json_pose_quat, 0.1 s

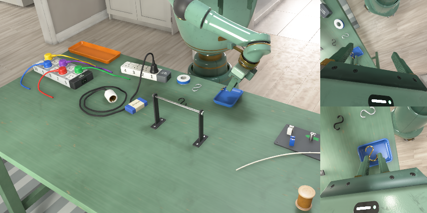R 546 -150 67, -34 -24 -91, -60 80 1, 24. L 345 -49 276, 0 0 -100, 0 100 0, 110. Camera 1563 -684 813, -78 20 -59, 29 95 -7
{"right": {"position": [0.546, -0.150, 0.067], "rotation": [0.205, 0.310, -0.926, 0.064], "gripper": 0.024}, "left": {"position": [0.345, -0.049, 0.276], "rotation": [0.001, 0.000, -1.000, -0.001], "gripper": 0.110}}

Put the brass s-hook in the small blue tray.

{"right": {"position": [0.546, -0.150, 0.065], "rotation": [0.203, 0.310, -0.927, 0.062], "gripper": 0.015}}
